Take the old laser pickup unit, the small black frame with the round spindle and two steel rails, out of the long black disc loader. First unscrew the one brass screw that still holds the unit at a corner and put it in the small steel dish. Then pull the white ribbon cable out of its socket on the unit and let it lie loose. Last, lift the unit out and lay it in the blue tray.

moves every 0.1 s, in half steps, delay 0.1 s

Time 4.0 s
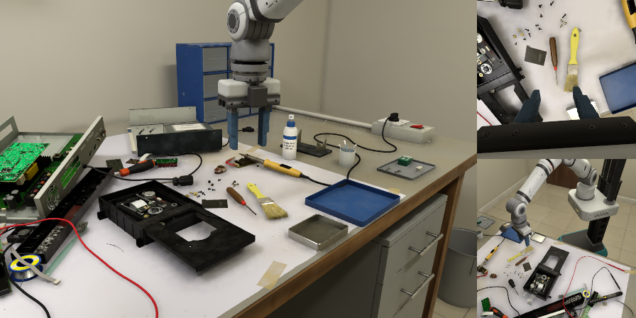C520 R505556429500600500591500542052e551462356

R499540498e500540500
R500538500e500540500
R500538500e500540500
R500534500e502538499
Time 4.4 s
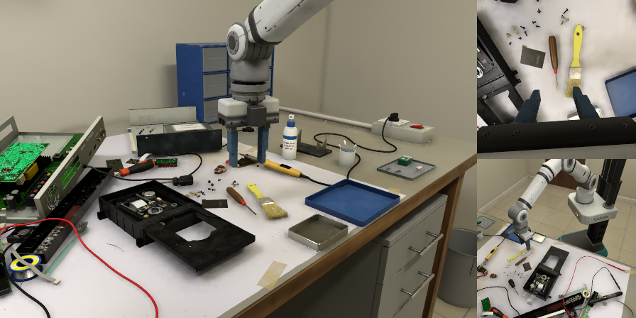C520 R505564429500600500591500542052e551470356

R500524500e503534497
R500510500
hold
hold
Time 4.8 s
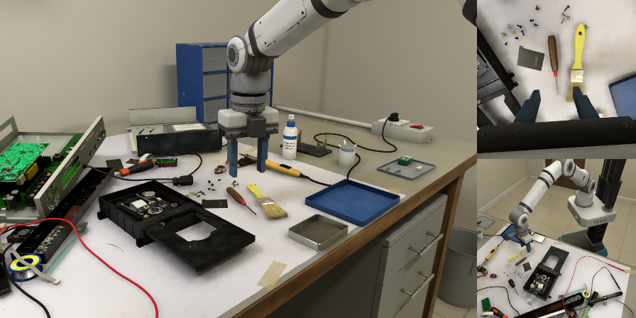C520 R505568429500600500591500542052e551477355

hold
hold
R495508510500498500471
R489518521
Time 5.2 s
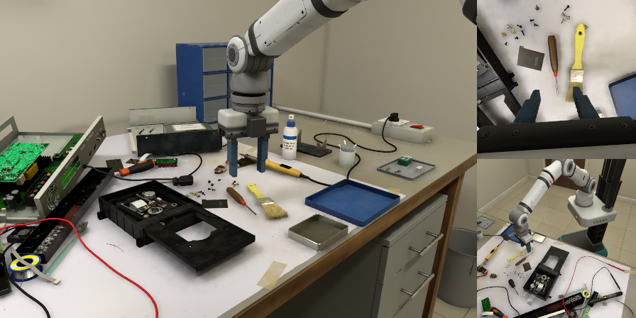C520 R505569429500600500591500542052e551477355

R482534537
R475542548
R473546553498498501500
R475546552
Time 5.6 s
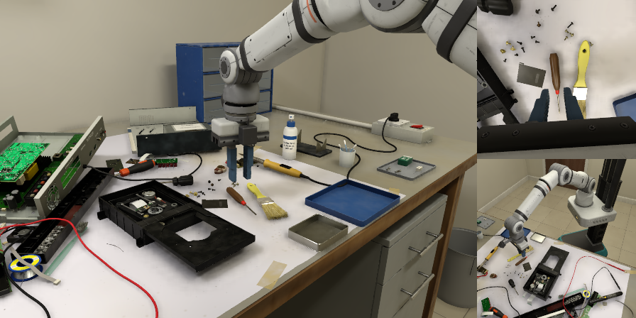C520 R501576438500600500590500543023e548487361

R481544541
R486540526
R492530512
R497520503
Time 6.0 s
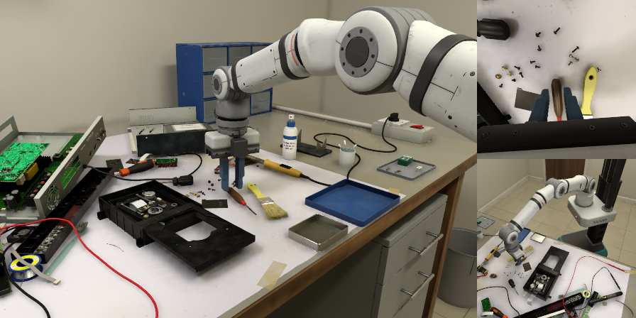C520 R497585445500600499590500543023e544505368

R500510500
hold
hold
hold
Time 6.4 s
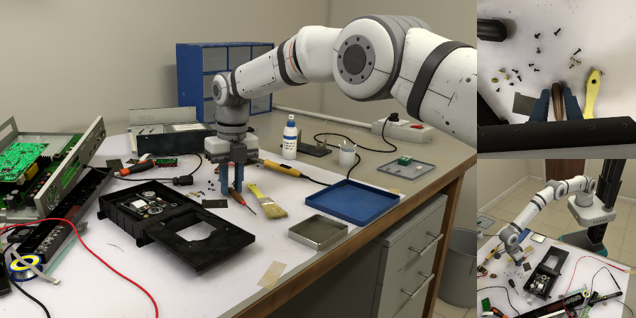C520 R497587445500600499590500543023e544507369

hold
R500502500
R500506500
R500508500
R500508500
R500506500
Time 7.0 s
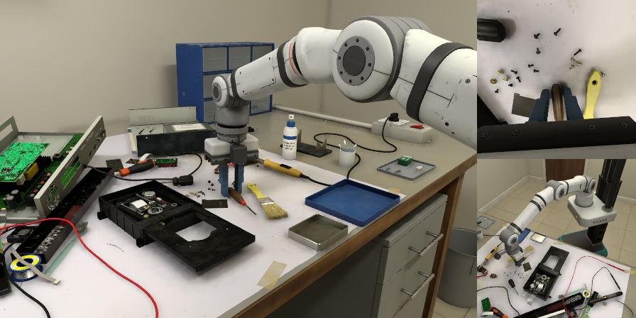C520 R497588446500600499590500543023e544508369

R502506499
R500500500
hold
hold
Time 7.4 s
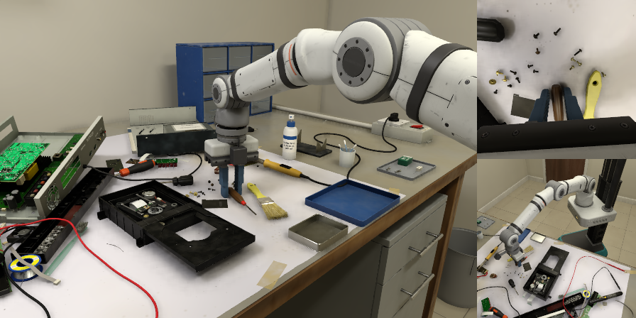C520 R497589446500600499590500543023e544508369

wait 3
R501498497
R501498497500500500497
R500498500
hold
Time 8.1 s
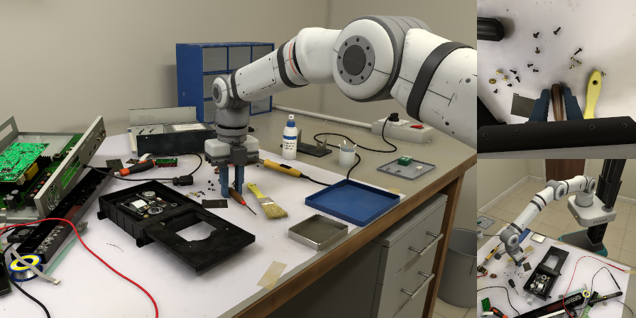C520 R497589445500600499590500543023e544507369

hold
R500500500500500500497
hold
R500500500500500500497
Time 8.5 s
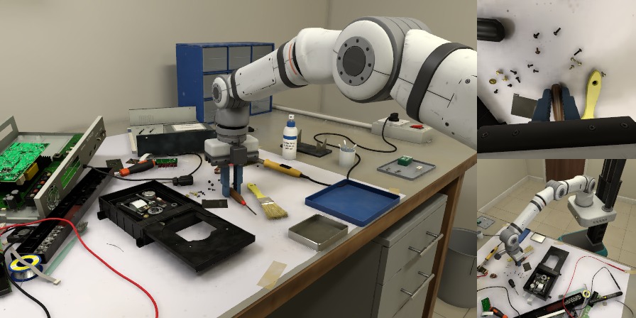C520 R497589445500600499590500543017e544508369

hold
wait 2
R502484495
R507468489
R514450480503508501500
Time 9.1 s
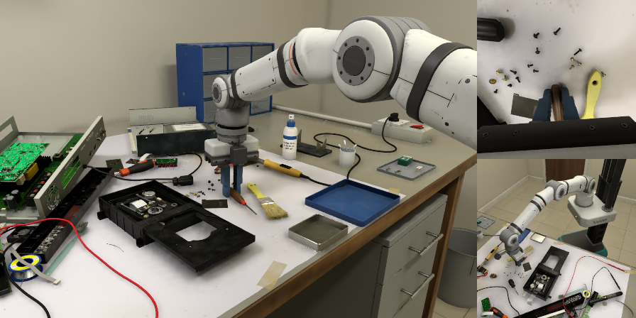C520 R497588445500600499590500543015e544507369

R523444466503522501500
R540446442503548501500
R554454422504570500500
R562460409506584500500
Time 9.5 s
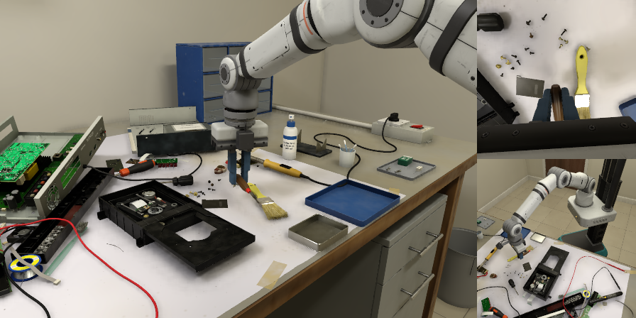C520 R502577437499600501597500526015e548488362

R566464403506590500500
R569470404507590497500
R571474403511590494500
R571480403511592489500
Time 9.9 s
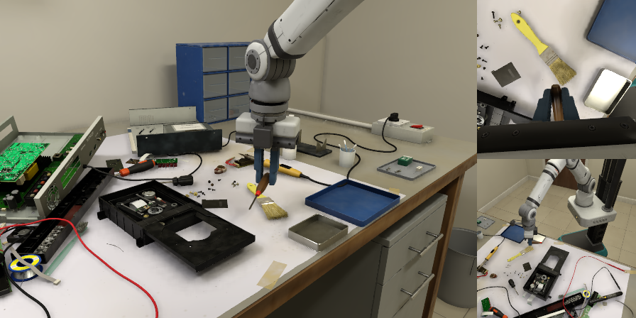C520 R516569417502600507593501462015e557464346

R570486401510592488500
R573492403509590484500
R572496401509590478500
R572500401505590474500
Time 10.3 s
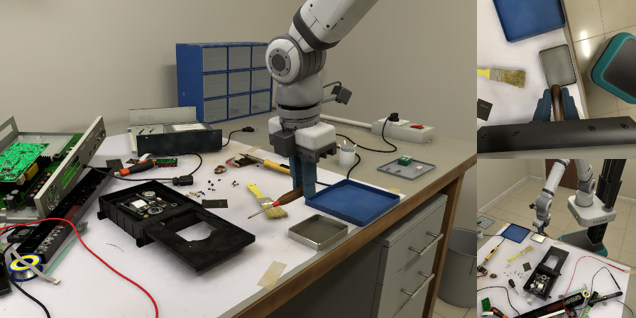C520 R532566396517598510548500412015e564452331

R571504399502590471500
R573508398497588469500
R567512400493584469500
R551522419490570474500
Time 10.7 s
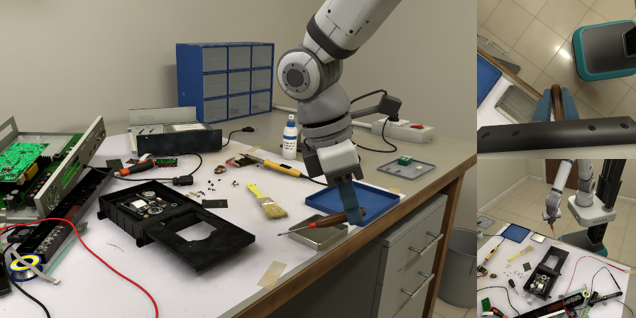C520 R547567374538592494484500401015e565448325

R532534443490550480500
R512544474493526488500
R493544498
R475526514501502502500
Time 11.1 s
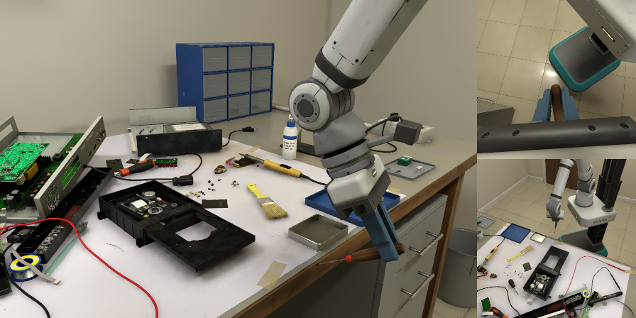C520 R554573362545585473448500415015e563452330

R466506519502500506500
R463490522507500512500
R460484525511500519496
R460480525515500524509
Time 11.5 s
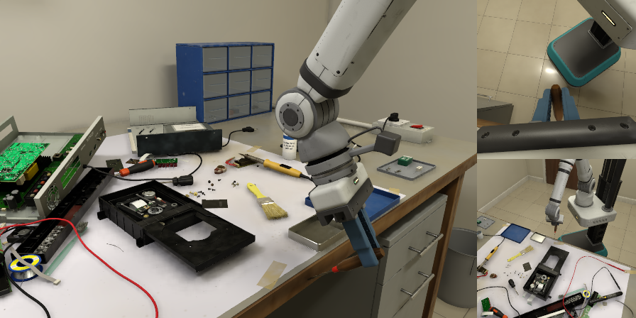C520 R548576365541587474447500415016e560454332

R460478525516500526500
R460478525519500527500
R460480525519500529500
R460482524517500530500
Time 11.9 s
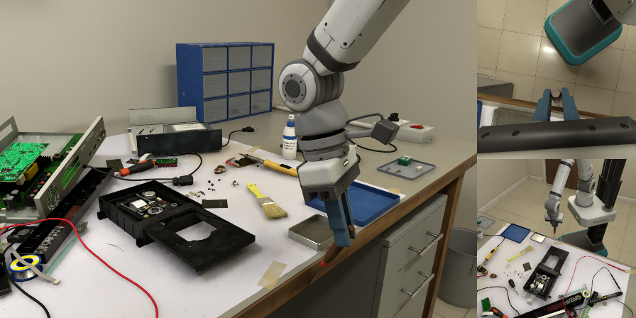C520 R540572371524596485447500415016e564450327

R462484523517500530500
R468488518516500526500
R479490512511500519500
R495490504505500509500
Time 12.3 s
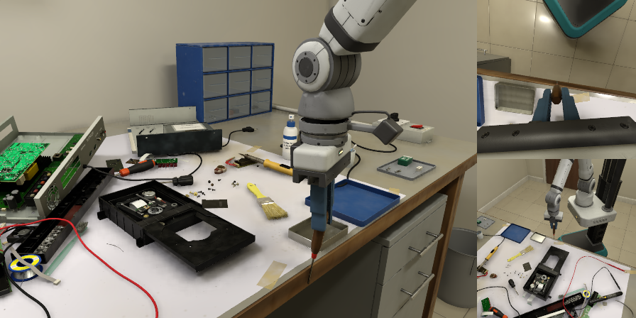C520 R532568375504600498447500415016e569446322

R506484498
R509466495
R507448495
R502436499
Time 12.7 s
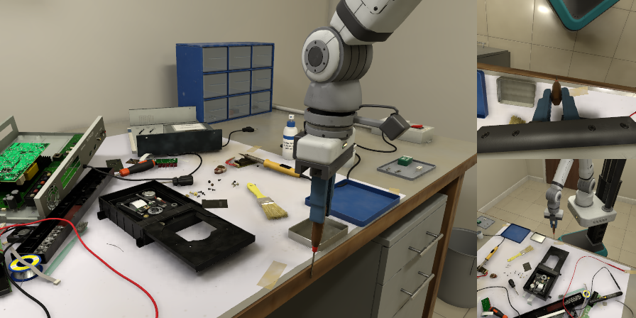C520 R532564376500600501447500415015e572444319

R495436504
R477452513
R460472524
R446494533
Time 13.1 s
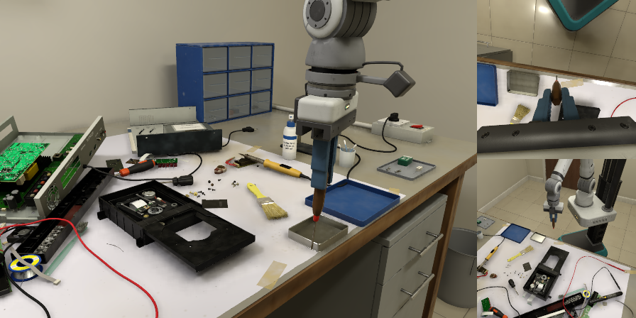C520 R530551376500600501447500415015e575442314

R442508534
R451516529
R462516523
R480508514
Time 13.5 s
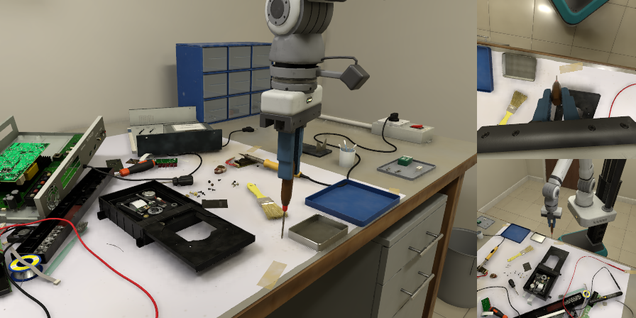C520 R519552383500600500447500415015e568446321

R493502505
hold
hold
R500514500
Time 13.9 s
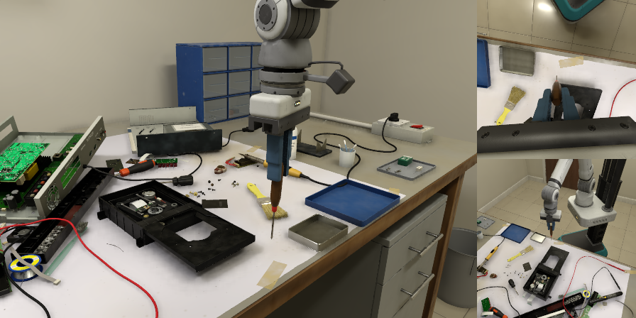C520 R516553385500600500447500415015e566447323

R502526499
R502534499
R500532500
R498526501
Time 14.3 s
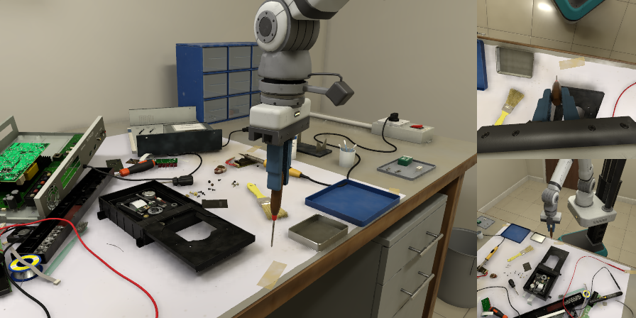C520 R516558385500600500447500415015e564448324

R496520501
R496520501
R496526501
R498528501
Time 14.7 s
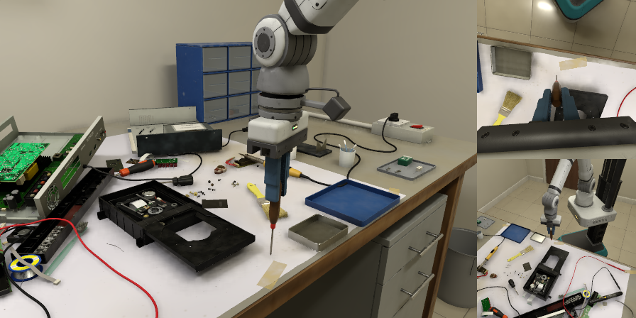C520 R515562386500600501447500415016e563450326

R500524500
R502516499
R502504499
R500470500
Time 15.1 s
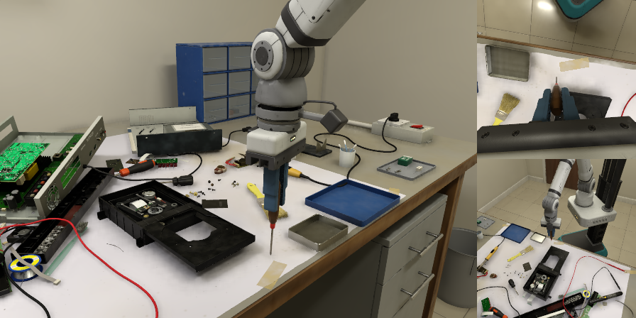C520 R515566386500600501447500415016e561451328

R500440500
R500450500
R500482500
hold
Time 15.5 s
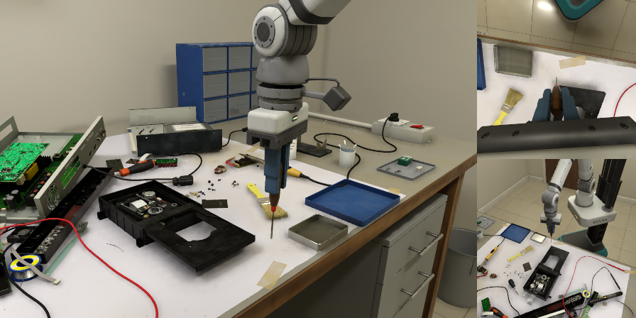C520 R515558385500600501447500415015e564449325

hold
R493490503500500500490
R480480510
R459474517500498500500
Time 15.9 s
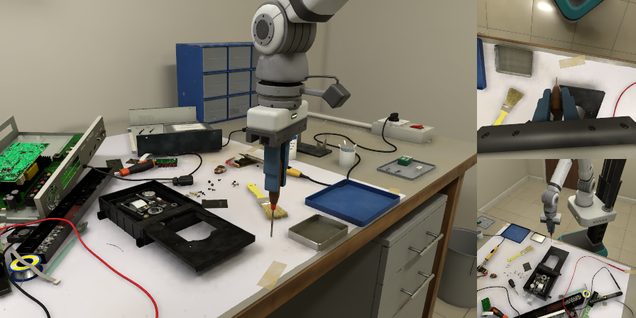C520 R515557386500600500447500415015e564449325

R439472525500496500500
R418480533500494500500
R407490537500490500500
R402498541500488500500
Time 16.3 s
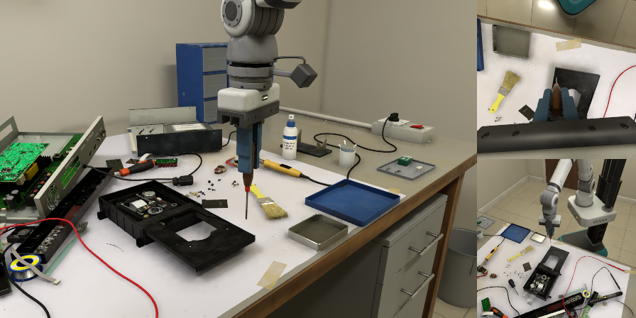C520 R502552391500600500450500414015e557453329

R400500541501490502500
R398500542501490502500
R400502541501488502500
R404504540500488500500
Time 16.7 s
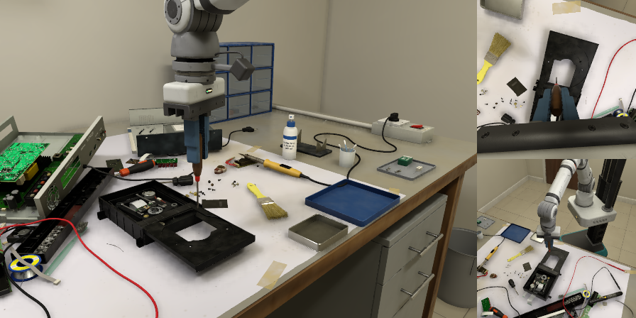C520 R481551400500600500457500410015e543466338

R411506537500492500500
R428514531501494502500
R446520522
R467516514
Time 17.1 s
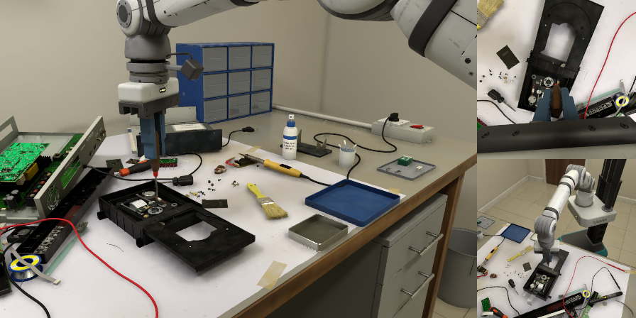C520 R462553408501600500463500407015e530487346

R481512507
R493506503
hold
hold
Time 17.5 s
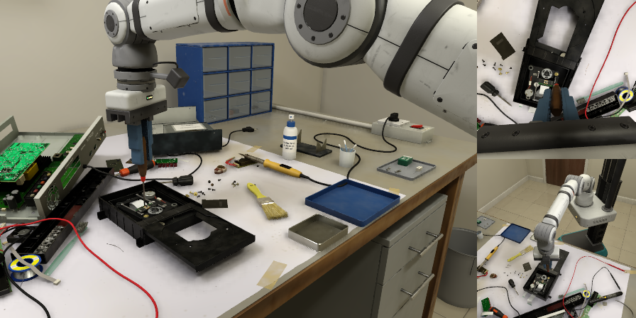C520 R457556410500600500464500407015e526495348

hold
R500504500
R499508503
R499512503
R500510500502498499500
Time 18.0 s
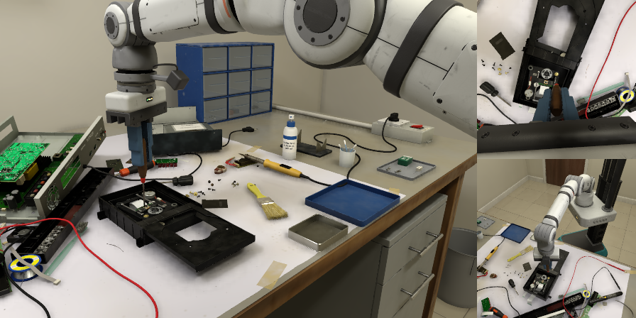C520 R457557410500600500464500407015e526496348

R504508499
R501506497500500500500
R502506499
R502506499
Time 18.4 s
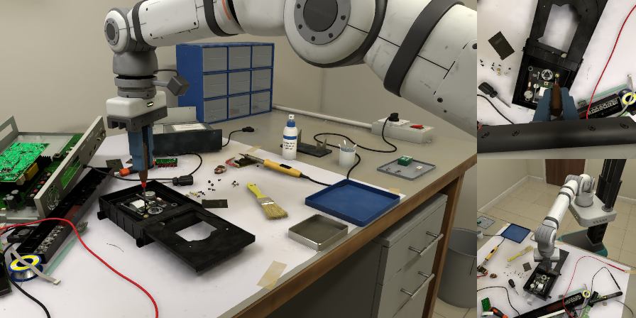C520 R457559410500600500464500407015e526496348

hold
R502502499
R502504499
R502504499
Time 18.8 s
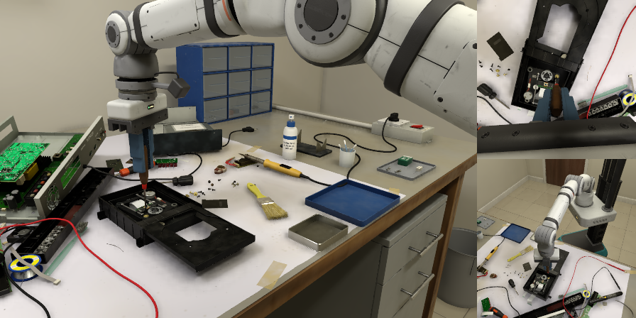C520 R458560410500600500464500407015e526495348

R502504499
R502506499
R500500500
hold
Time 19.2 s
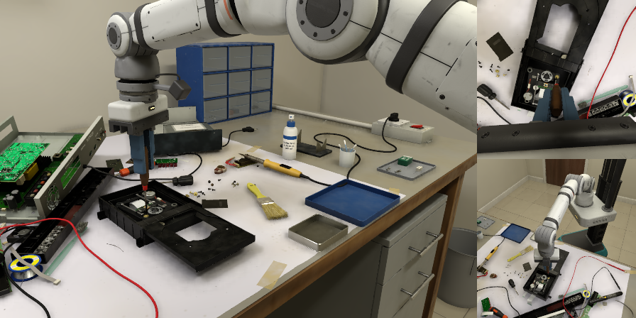C520 R458561410500600501464500407015e527494348

hold
hold
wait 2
R499498498
R497498499
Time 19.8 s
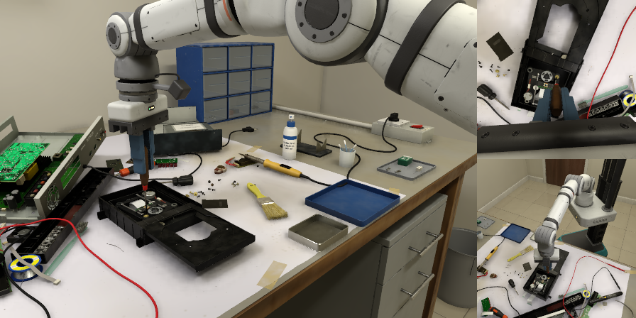C520 R458561410500600500464500407015e526495348

hold
R500502500
R500508500
R500512500500492500500
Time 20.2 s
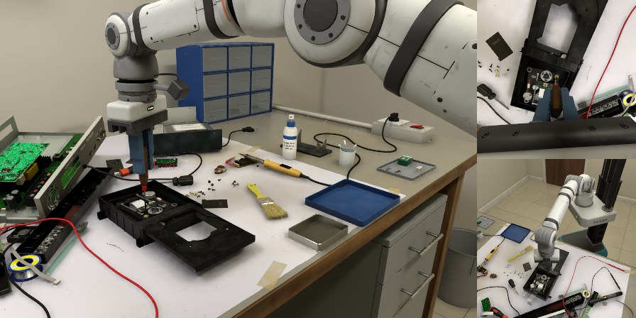C520 R457561410500600500464500407015e526495348

R500510500500450500500
R501510502500406500500
R499510503499386498500
R499510503499380498500
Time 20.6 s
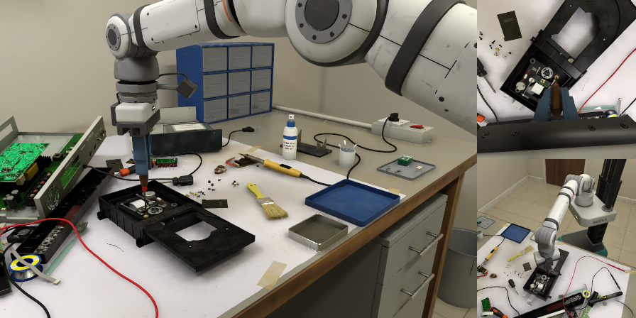C520 R458561410500600501509501400015e526495348

R498508501499380498500
R500510500500380500500
R498510501499378498500
R498508501499378498500
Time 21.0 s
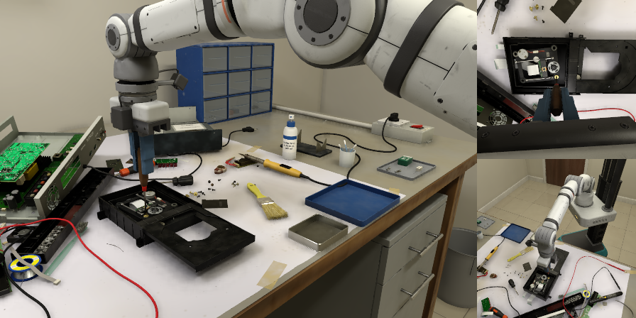C520 R457561411500600501583501444015e526496348

R498510501499380498500
R497508499499380498500
R499508498499380498500
R499508498499378498500
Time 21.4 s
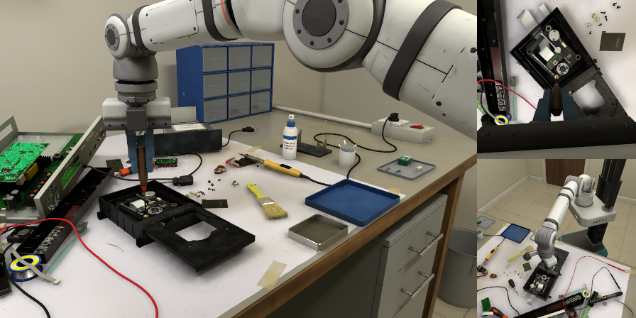C520 R457561411500600501596500529015e526496348

R499508498499378498500
R497510499499380496500
R499510498499380496500
R501508497499380498500
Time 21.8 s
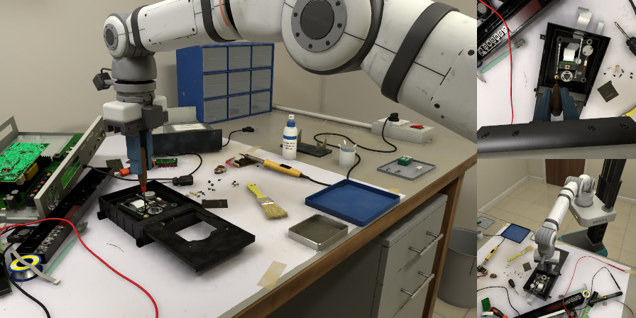C520 R456561411500600500538500593015e525497348

R501508497499380498500
R502508499499378498500
R502510499499378498500
R502508499499380498500
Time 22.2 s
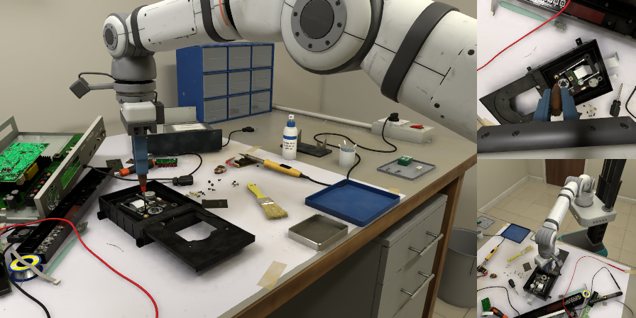C520 R456561410500600500451500587015e525497348

R501508497501380497500
R504508499502380499500
R504508500500378500500
R503508501499386498500
